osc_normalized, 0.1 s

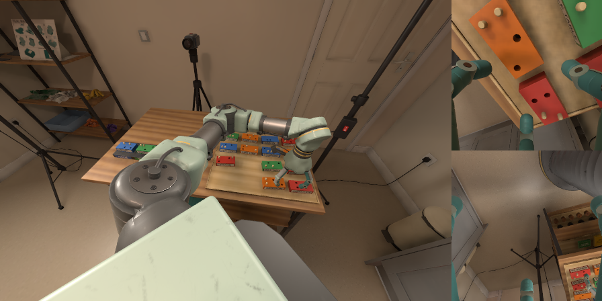R 313 -248 295, 0 0 -100, 0 100 0, 142, tips 0 -82 147, 71 41 147, -71 41 147. L 475 206 67, -1 0 -100, 66 75 -1, 86, tips 0 51 147, 44 -26 147, -44 -26 147. Base. Head 55 45. Camera 72 66 576, 40 58 -71, 82 -57 0

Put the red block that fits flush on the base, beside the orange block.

[0.000, 0.000, 0.000, 0.000, 0.000, 0.000, -1.00, 0.000, 0.000, 0.000, 0.000, 0.000, 0.000, 0.000, 0.000, 0.000, 0.052, -0.067, -0.008, 0.000, 0.000, 0.000, -0.22, 0.000, 0.000, 0.000, 0.000, 0.000, 0.000, 0.000, 0.000, 0.000, 0.000, 0.000, 0.000, 0.000, 0.000]
